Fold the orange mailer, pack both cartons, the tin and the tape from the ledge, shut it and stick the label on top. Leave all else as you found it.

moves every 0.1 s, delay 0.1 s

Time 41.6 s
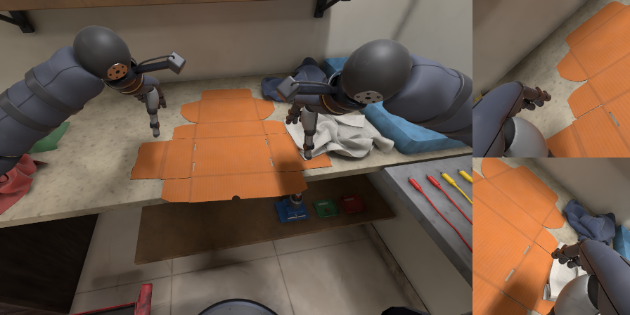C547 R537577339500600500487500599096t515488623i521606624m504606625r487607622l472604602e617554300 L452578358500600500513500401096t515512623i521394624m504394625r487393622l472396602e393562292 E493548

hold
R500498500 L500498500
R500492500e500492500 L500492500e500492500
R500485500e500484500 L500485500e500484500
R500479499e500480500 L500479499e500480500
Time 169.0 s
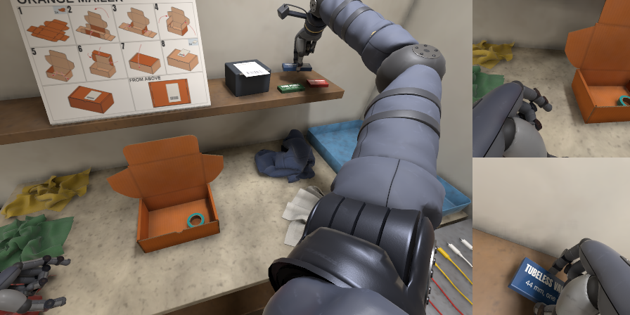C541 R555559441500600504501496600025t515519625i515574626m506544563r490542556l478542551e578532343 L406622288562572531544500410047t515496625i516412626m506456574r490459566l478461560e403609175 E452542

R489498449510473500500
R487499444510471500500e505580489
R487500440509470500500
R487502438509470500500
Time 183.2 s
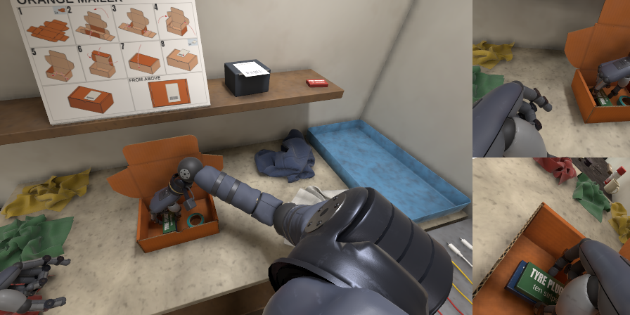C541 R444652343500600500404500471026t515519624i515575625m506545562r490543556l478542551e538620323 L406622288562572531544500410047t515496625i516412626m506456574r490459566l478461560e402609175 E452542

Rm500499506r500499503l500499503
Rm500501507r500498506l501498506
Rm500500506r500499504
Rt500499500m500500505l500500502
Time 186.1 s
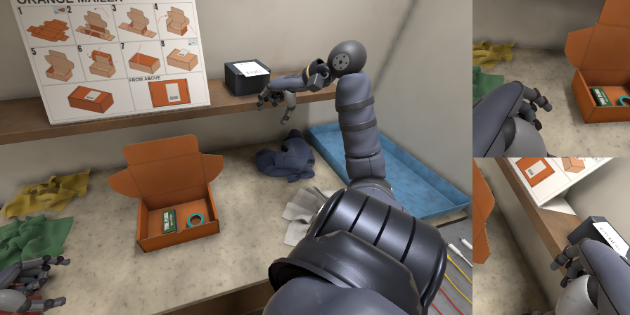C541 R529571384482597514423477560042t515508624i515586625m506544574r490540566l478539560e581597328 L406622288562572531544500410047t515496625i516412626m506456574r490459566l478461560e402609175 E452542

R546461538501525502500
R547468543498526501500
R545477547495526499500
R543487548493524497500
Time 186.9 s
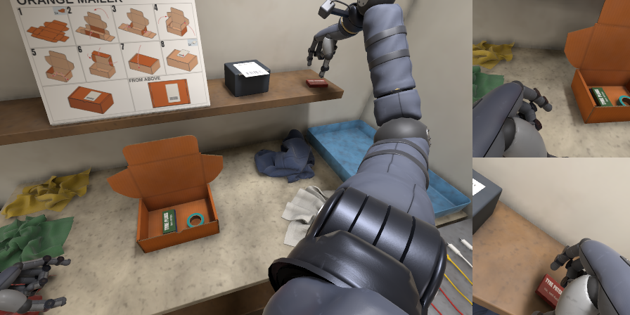C541 R565553420496600508479492597042t515508624i515586625m506544574r490540566l478539560e588564337 L406622288562572531544500410047t515496625i516412626m506456574r490459566l478461560e402609175 E452542

R519503525495511497500
R515503519496508498500
R509502511498505499500
hold
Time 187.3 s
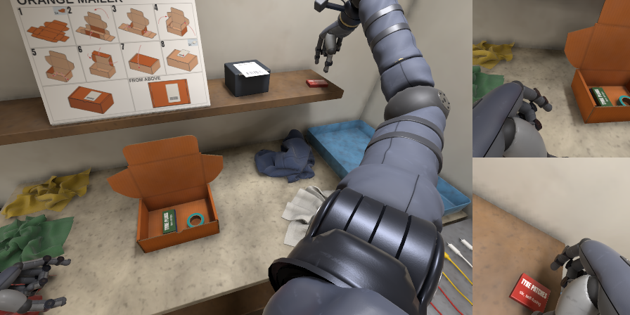C541 R573554430500600499494501600042t515508624i515586625m506544574r490540566l478539560e587546339 L406622288562572531544500410047t515496625i516412626m506456574r490459566l478461560e402609175 E452542

hold
hold
R500513501t500502500i500499500
R499525503500501500500t500507500i500495500m500500499
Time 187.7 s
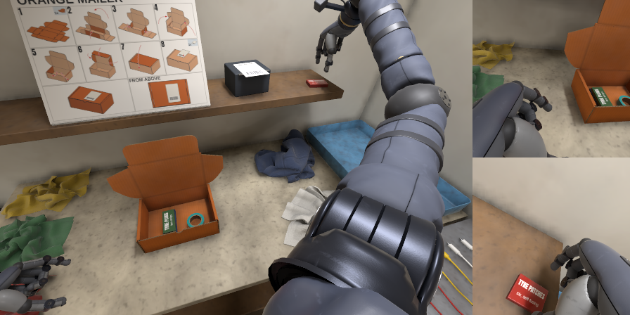C541 R573556430500600500494500600041t515508624i515586625m506544574r490540566l478539560e587548339 L406622288562572531544500410047t515496625i516412626m506456574r490459566l478461560e403609176 E452542

R500529503t500501500i500498500m499500500
R500526502t500499500
R500520500m500500501
R500513499
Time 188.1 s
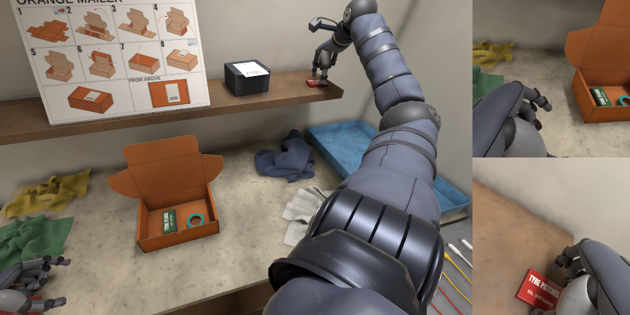C541 R573567431500600500495500600038t515510624i515584625m506544574r490540566l478539560e588555338 L406622288562572531544500410047t515496625i516412626m506456574r490459566l478461560e402609175 E452542

R499506499
hold
hold
Rt500504500i500496500
Rt500505500i500495500
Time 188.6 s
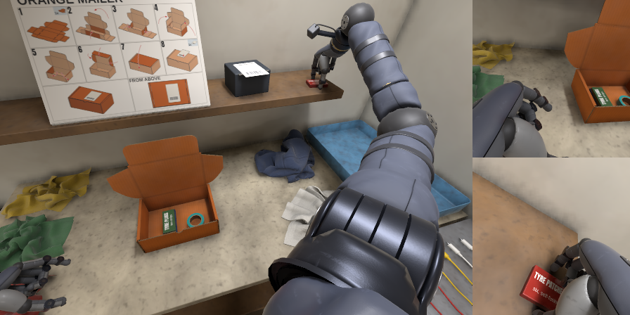C541 R573569431500600500495500600038t515510624i515584625m506544575r490540566l478539560e588558338 L406622288562572531544500410047t515496625i516412626m506456574r490459566l478461560e402609175 E452542

Rt500505500
Rt500504500i500495500
Rt500503500i500495500
Rt500503500i500495500
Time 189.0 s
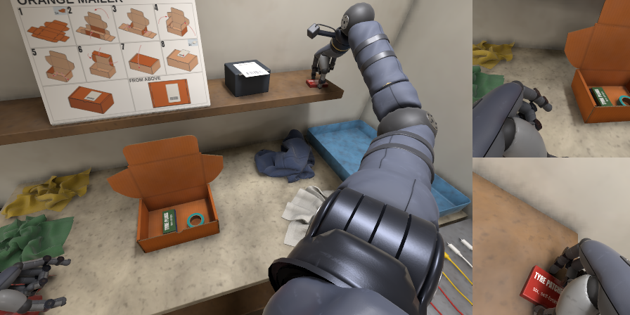C541 R572569431500600500495500600031t515515624i515580625m506544575r490540566l478539560e588558338 L406622288562572531544500410047t515496625i516412626m506456574r490459566l478461560e403609176 E452542

Rt500504500i500495500
Rt500504500i500495500
Rt500504500i500495500
Rt500500499i501499500
Rt500504499i501494499m500500499
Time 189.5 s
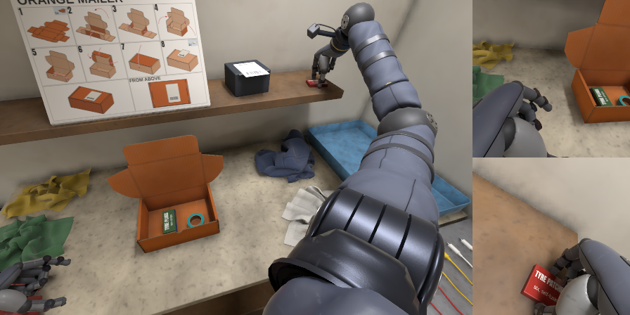C541 R572569431500600500495500600027t515518625i514576626m506544575r490540566l478539560e588558338 L406622288562572531544500410047t515496625i516412626m506456574r490459566l478461560e403609176 E452542

Rt501509499i502490499m500500497r500500497l501500497
R500499500t501511499i501488498
R500491500m500500497r500500497
R500482500t501511498i501487498m500500497r500500497l501501497
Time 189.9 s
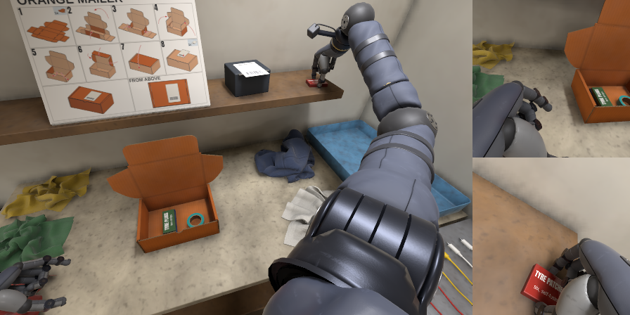C541 R573569431500600500495500600025t515520624i515575625m506544572r490540563l479539557e588557338 L406622288562572531544500410047t515496625i516412626m506456574r490459566l478461560e402609175 E452542

R500477500t501512498i501488498m500500497
R500477499m500500497r500500497l500500498
R500486499m500500497r500501497l500500498
hold
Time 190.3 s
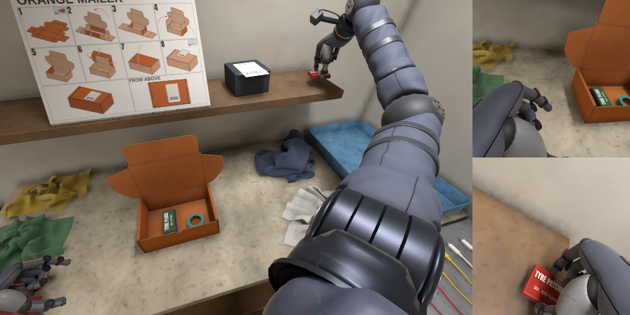C541 R573560431500600500495500600025t515519624i515575625m506544568r490540560l479540554e588551339 L406622288562572531544500410047t515496625i516412626m506456574r490459566l478461560e402609175 E452542

Rm500500497r500501498l500501498
hold
R498499498m500500497r499501499
R489497488502497502500
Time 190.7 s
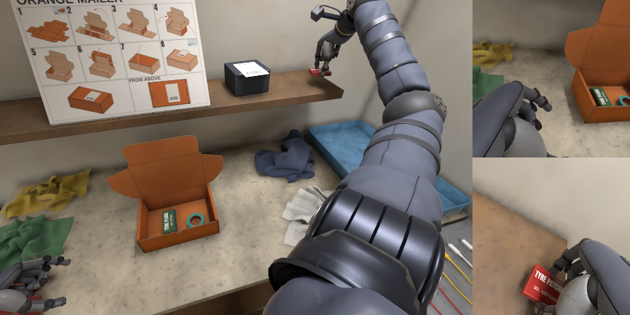C541 R573559431500600500495500600025t515519624i515574625m506544565r490541557l479540552e587550339 L406622288562572531544500410047t515496625i516412626m506456574r490459566l478461560e402609175 E452542

R479494477505493504500m500501498r500501499l500501499
R470492465507490506500e501542496
R463490456508487507500e499543494
R458491450509485508500r499501499e496542493
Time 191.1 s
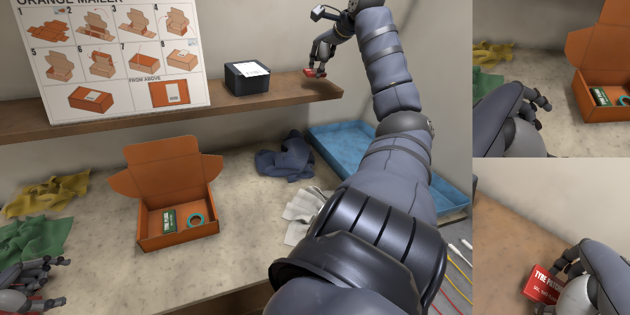C541 R564557422494600506486493599025t515519624i515574625m506545562r490542556l478541551e588563338 L406622288562572531544500410047t515496625i516412626m506456574r490459566l478461560e402609175 E452542

R454493446509482508500e494540492
R452503446507478507500
R451515449505475505500
R452528454504472502500
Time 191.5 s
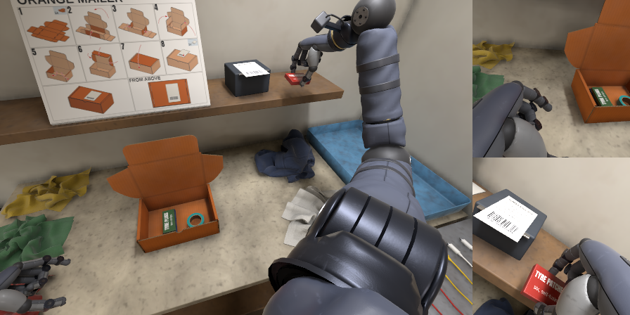C541 R544555400480597516462477590025t515519624i515574625m506545562r490543556l478542551e585581334 L406622288562572531544500410047t515496625i516412626m506456574r490459566l478461560e402609176 E452542

R455539458503469499500
R457545461502468498500
R457547462501468498500
R457548462501468497500
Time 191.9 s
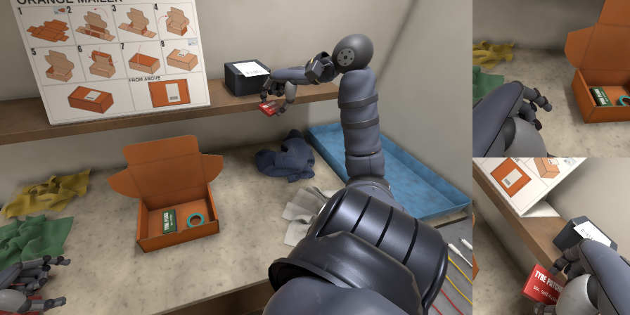C541 R524570380474596512427473563025t515519624i515574625m506545562r489543556l478542551e580598328 L406622288562572531544500410047t515496625i516412626m506456574r490459566l478461560e402609175 E452542

R457548462501468497500
R457548463501468497500
R456547464502469497500
R453546466502472496500
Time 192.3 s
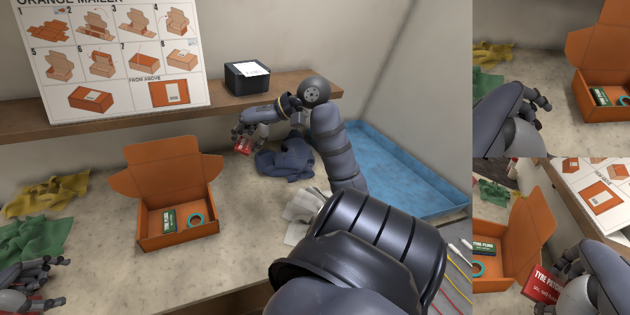C541 R503594362477597501404477516025t515519624i515574625m506545562r489543556l478542551e575609320 L406622288562572531544500410047t515496625i516412626m506456574r490459566l478461560e402609175 E452542

R448543469501475496500
R442539475501480495500
R437536480502486494500e462504519
R433532485502490493500e449506519
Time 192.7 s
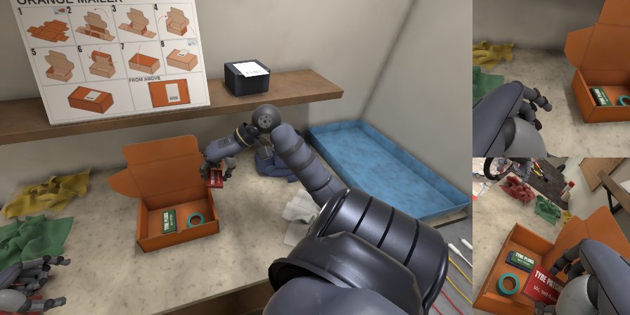C541 R479612349485599496403485483025t515519624i515574625m506545562r489543556l478542551e563611326 L406622288562572531544500410047t515496625i516412626m506456574r490459566l478461560e402609175 E452542

R432529488502493492500e441506516
R438530490503496493500
R447534492502497494500
R465539494502497496500
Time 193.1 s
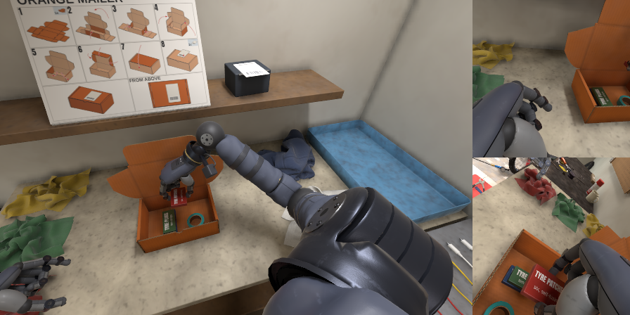C541 R452626344497600499404497473025t515519624i515574625m506545562r489543556l478542551e540614330 L406622288562572531544500410047t515496625i516412626m506456574r490459566l478461560e403609175 E452542

R481542497
R492540499
R498534499500500500500
R500525499
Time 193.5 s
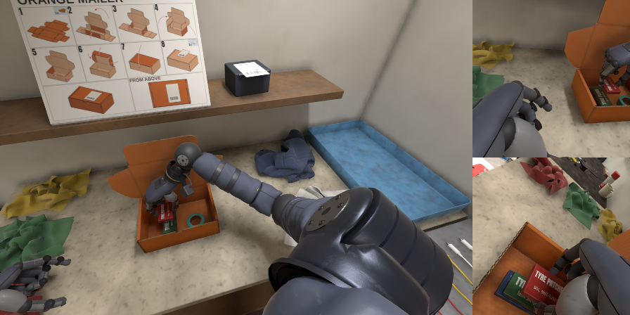C541 R444641343500600500404500471025t515519624i515574625m506545562r489543556l478542551e537617327 L406622288562572531544500410047t515496625i516412626m506456574r490459566l478461560e403609175 E452542

R500518500t500509499i501491499
R500509500t500503500i500497500
Rt500499500i500501500
Rt500498500i500502500
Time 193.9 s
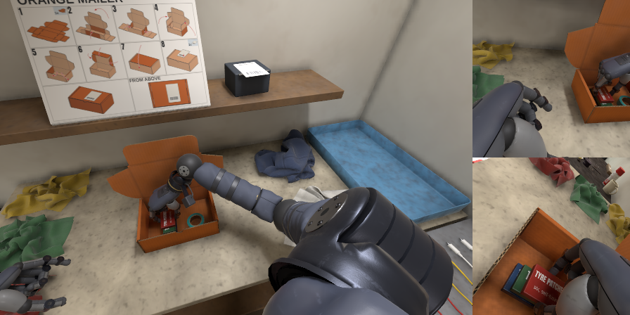C541 R444649343500600500404500471026t515519625i515575625m506545562r489543556l478542551e538618325 L406622288562572531544500410047t515496625i516412626m506456574r490459566l478461560e403609175 E452542

Rt500497500i500503500
Rt500496500i500504500
Rt500494500i500505500m500499505r500500503l500499504
Rm500498507r500499503l500499503
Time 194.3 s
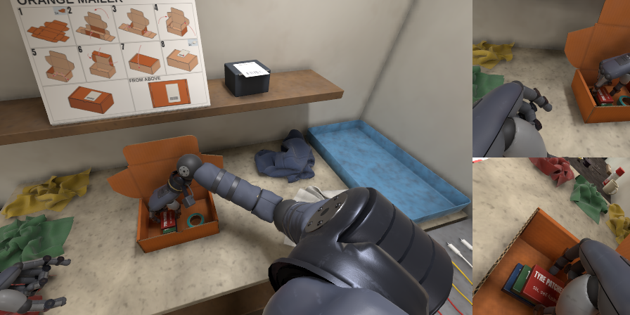C541 R444649343500600500404500471032t515515625i514579625m506545562r489543556l478542551e538618325 L406622288562572531544500410047t515496625i516412626m506456574r490459566l478461560e403609175 E452542

Rm500499509r500498506l501498506
Rm500500506r500499503l501499503
R500498500m500500504l500500503
R500486500m500500502r500500502l500500502
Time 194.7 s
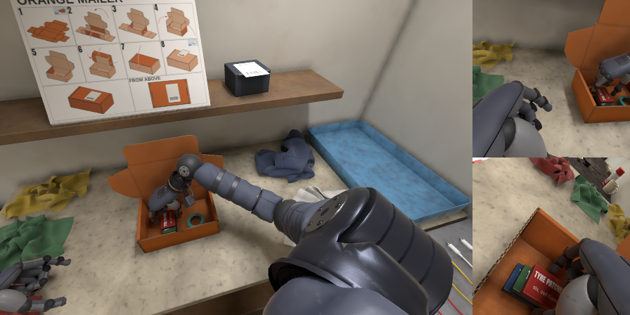C541 R444649343500600500404500471036t515511625i514582625m506543572r490541561l478539557e538618325 L406622288562572531544500410047t515496625i516412626m506456574r490459566l478461560e402609175 E452542

R501472500l501499502
R502461499r500500502l501500501
R504456495m500500501r500500502l501500501e495492510
R510462487r500500502e501496505
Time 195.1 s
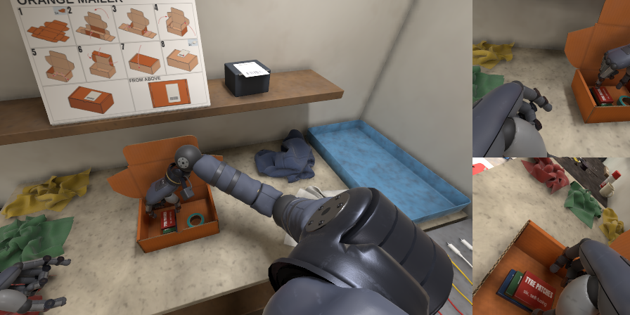C541 R445638343500600500404500471037t515511625i514582625m506543574r490541563l479539559e537616328 L406622288562572531544500410047t515496625i516412626m506456574r490459566l478461560e403609175 E452542

R516472479
R518479478
R515484482
R508491490
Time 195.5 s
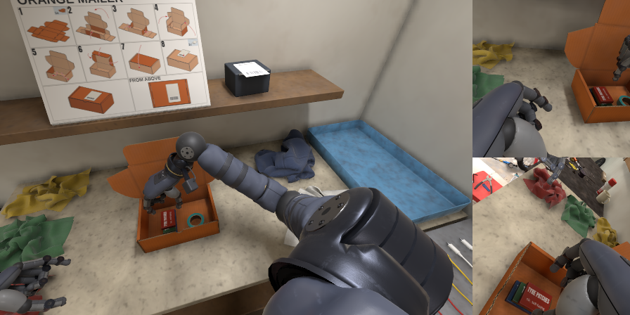C541 R451624335500600500404500471037t515511625i514582625m506543574r490541565l479539559e540615329 L406622288562572531544500410047t515496625i516412626m506456574r490459566l478461560e403609176 E452542

hold
hold
R500500500
B500500499
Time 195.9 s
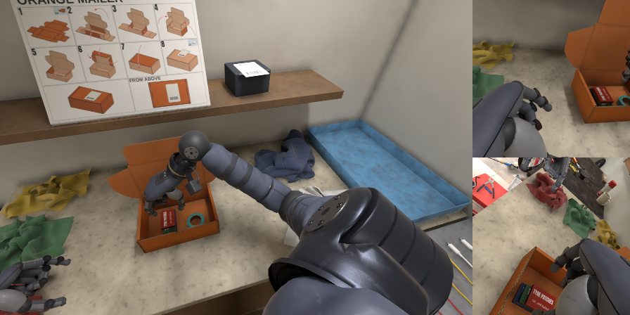C541 R453622333500600500404500471037t515511625i514582625m506543574r490541565l479539559e541614329 L406622288562572531544500410047t515496625i516412626m506456574r490459566l478461560e403609175 E452542

B500500493
B500500481
Rr500499501 L501500501 B500500466
R502501501 B500500453
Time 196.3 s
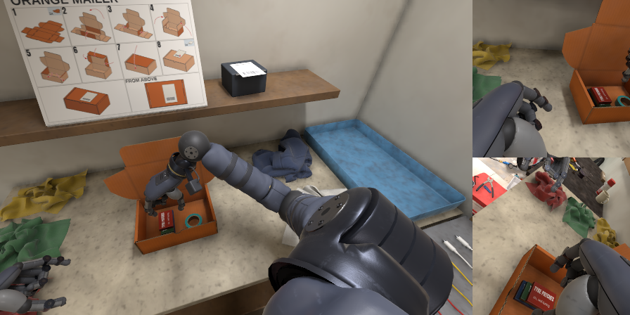C541 R453622333500600500404500471037t515511625i514582625m506543574r490541565l479539559e541614330 L406622288562572531544500410047t515496625i516412626m506456574r490459566l478461560e403609176 E452542

B500500443
B500500436
L501500501 B500500430
B500500428
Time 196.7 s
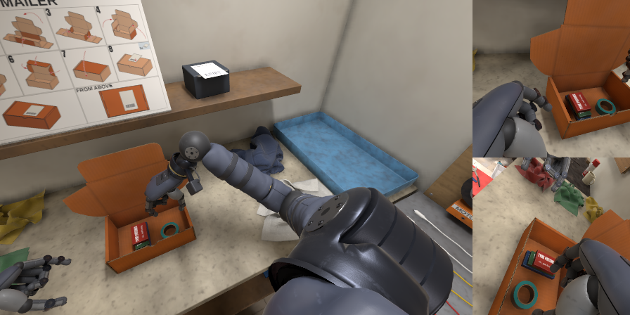C541 R453622333500600500404500471037t515511625i514582625m506543574r490540566l479539559e541614329 L406622288562572531544500410047t515496625i516412626m506456574r490459566l478461560e403610175 E452542

R501500501 B500500428
B500500432
B500500437
R499499499 B500500446
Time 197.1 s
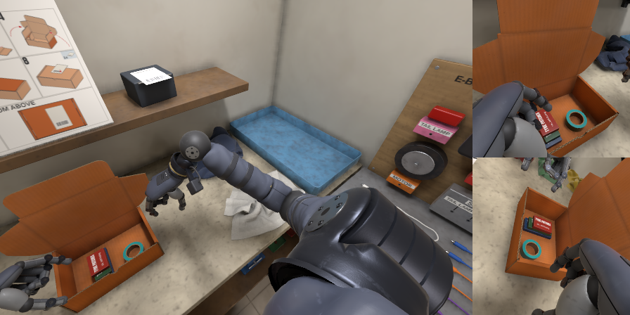C541 R453622333500600500404500471037t515511625i514582625m506543574r490540566l479539559e542614329 L407622289562572531544500410047t515496625i516412626m506456574r490459566l478461560e403610176 E452542

B500500456
L499500498 B500500469
R499500499 B500500482
hold
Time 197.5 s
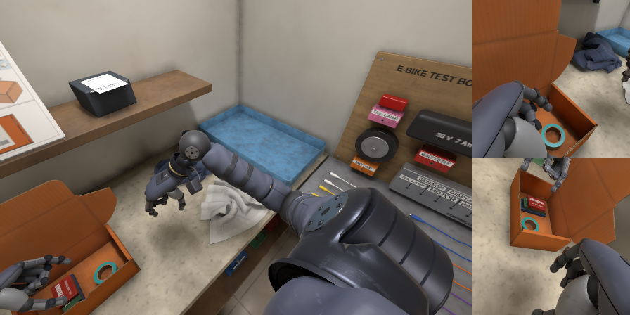C541 R453622333500600500404500471037t515511625i514582625m506543574r490540566l479539559e542614329 L406622288562572531544500410047t515496625i516412626m506456574r490459566l478461560e402610176 E452542

R499500499 L499499499
R499500499
hold
L500500500
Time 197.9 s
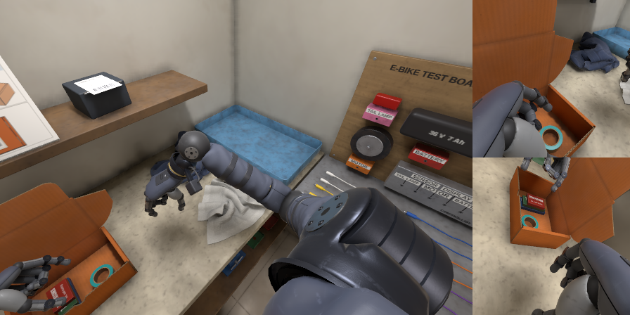C541 R453622333500600500404500471037t515511625i514582625m506543574r490540566l479539559e541615329 L406622288562572531544500410047t515496625i516412626m506456574r490459566l478461560e403609176 E452542

hold
hold
E505500
E524501
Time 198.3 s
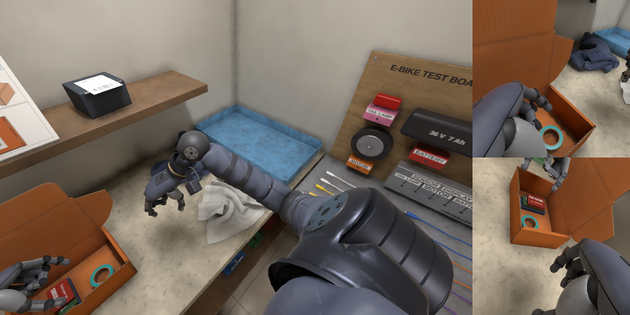C541 R453622333500600500404500471037t515511625i514582625m506543574r490540566l479539559e541614329 L406622288562572531544500410047t515496625i516412626m506456574r490459566l478461560e402609176 E452542

E555503
E589505
E616506
E632507
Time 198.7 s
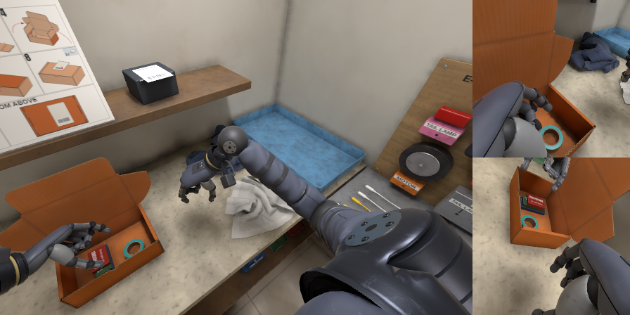C542 R481622342500600500400500496037t515511625i514582625m506543574r490540566l479539559e565614316 L424622311568572514520500402047t515496625i516412626m506456574r490459566l478461560e392609203 E467543

E634507
E622507
E596505
E561503
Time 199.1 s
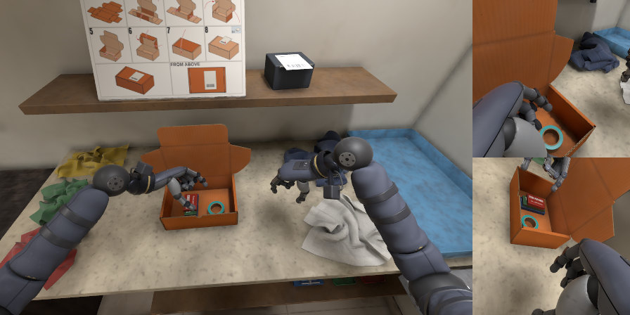C544 R544621336500600500414500550037t515511625i514582625m506543574r490540566l479539559e602614269 L480621340565572475464500407047t515496625i516412626m506456574r490459566l478461560e395609266 E499545

hold
hold
hold
hold
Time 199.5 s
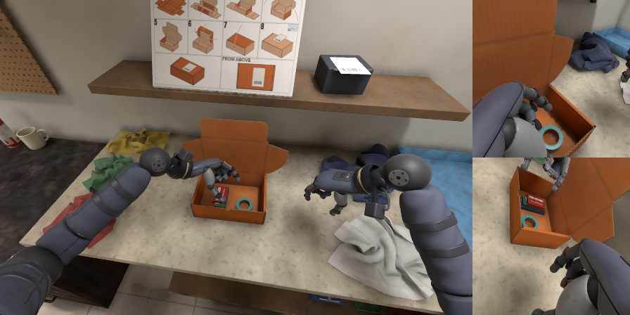C544 R560621328500600500422500563037t515511625i514582625m506543574r490540566l479539559e606613253 L497621342560572466450500413047t515496625i516412626m506456574r490459566l478461560e401608282 E508545

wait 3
Lt500501500i500498500m500500503
Lt499505500i502493500m499497518
Lt500511500i506487500m498481539
Lt500514499m499449545
Lt500510498i506491498m501447530
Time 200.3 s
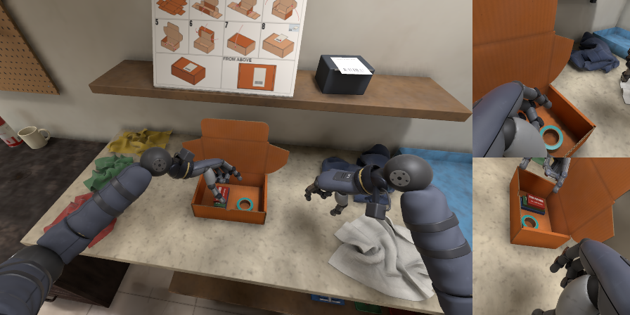C544 R560621328500600500422500563037t515511625i514582625m506543574r490540566l479539559e606613253 L497621342560572466450500413067t515505625i520400626m505446606r490459566l478461560e401608282 E508545

Lm502462509
Lm501481500
Lt500501500
hold
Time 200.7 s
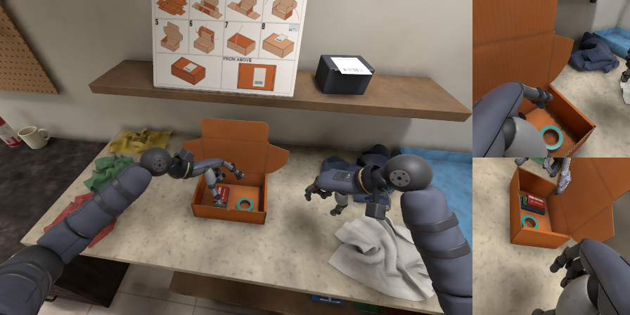C544 R560621328500600500422500563037t515511625i514582625m506543574r490540566l479539559e606613253 L497621342560572466450500413096t515512623i524396625m506396626r490459566l478461560e401608282 E508545

Ri501502500
Rt500495501i502507501m499501511
Rt500486501i505515501m498515535
Rt500481499i506516500m499537546
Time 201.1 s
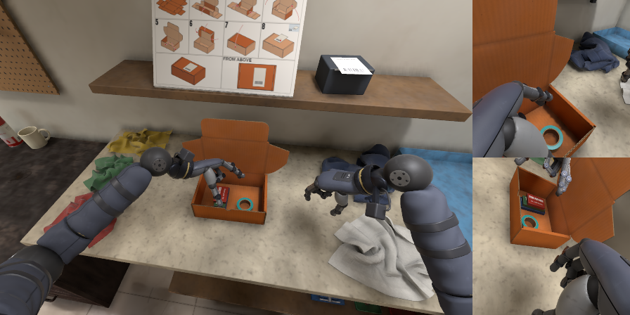C544 R560621328500600500422500563043t515508625i516588626m506543582r490540566l479539559e606613253 L497621342560572466450500413096t515512623i524396625m506393625r490459566l478461560e401608282 E508545

Rt500483497i506515498m501557535
Ri504508498m502546515
Rm502527502
hold
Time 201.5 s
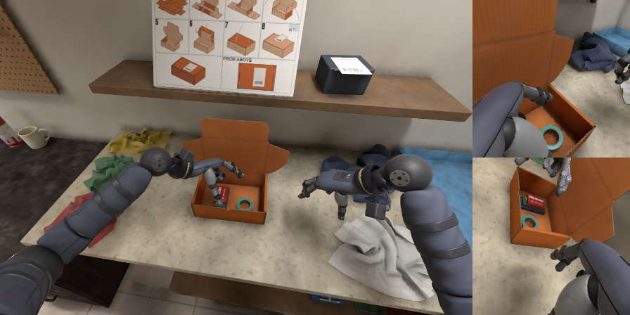C544 R560621328500600500422500563096t515489623i522604625m506597626r490540566l479539559e606613253 L497621342560572466450500413096t515512623i524396625m506393625r490459566l478461560e401608282 E508545

hold
hold
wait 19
R499498507499506504500t500510502i500495501m500495500 L489497502501497501500t500496501i500505501m500505500
R499497514498513509500t500517502i500488501m500488500 L476495505503494503500t500489502i500512501m500512500
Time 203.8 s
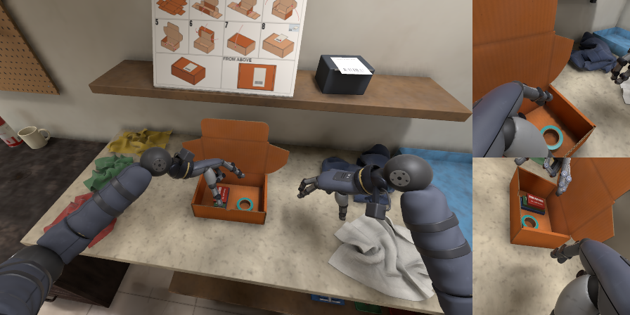C544 R560621329499600500423500564096t515488623i523605625m507606626r490540566l479539559e606614254 L496621342560572466451500413096t515512623i524396625m506394625r490459566l478461560e400608282 E508545

R497495519497518513500t500516501i501487501 L466493508503492504500t500487501i500510500m500512500
R497495523497521515500t500511500i501489500m500489500 L459491510504491505500t500488500i500506499m500512500
R497494526497524517500t500510500i500490500m500489500 L452490511505489507500t500491500i500507499m500512500
R497494527497526518500t500514500i500490500m500488500 L447489512505488508500t500489500i500510500m500512500
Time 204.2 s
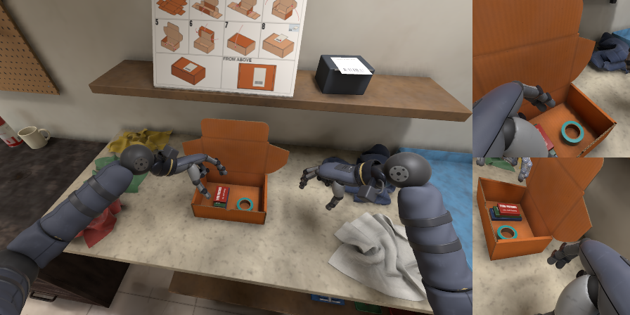C544 R558619336481598498442491581071t515506625i524591626m507593626r490540566l479539559e602616255 L483618346559577476461502408075t515498625i524408626m506407625r490459566l478461560e392603278 E508545

R497494527497526518500i500490500m500488500 L445488513504487508500t500488500i500510500m500512500
R497495526496526518500t500503500i500490500m500489500 L446489515504487507500t500490500i500511500m500510500
R496495526496526518500t500502500i500495500m500494500e471511505 L453491522503486503500t500493500i500504500m500505500
R496495526497525517500t500500499m500499499e469511506 L463494529501484498500t500498500i500505500m500503500
